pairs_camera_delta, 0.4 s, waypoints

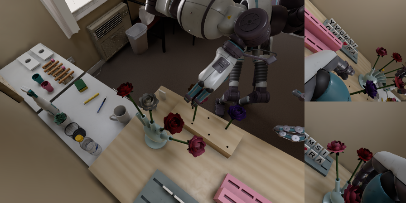R 169 -22 596, -20 47 86, -71 53 -46, 55, tips 21 18 153, 30 96 154, 5 92 154. L 477 35 578, -77 -38 52, 48 -87 8, 119, tips 21 14 152, 30 -130 154, 6 -130 154. Base. Camera 807, -11 -53 -84

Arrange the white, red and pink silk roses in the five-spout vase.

R: position x=-27 y=-50 z=-44 rotation rx=-1.0 ry=+0.7 rz=-0.9 grip=-15 thumb thumb_x=+0 thumb_y=+9 thumb_z=-1 index index_x=+0 index_y=-7 index_z=-1 middle middle_x=+0 middle_y=-4 middle_z=-1 | L: position x=+0 y=+0 z=+0 thumb thumb_x=+0 thumb_y=+0 thumb_z=+0 index index_x=+0 index_y=+0 index_z=+0 middle middle_x=+0 middle_y=+0 middle_z=+0 | base forward=+0 left=+0 turn_left=+0.0
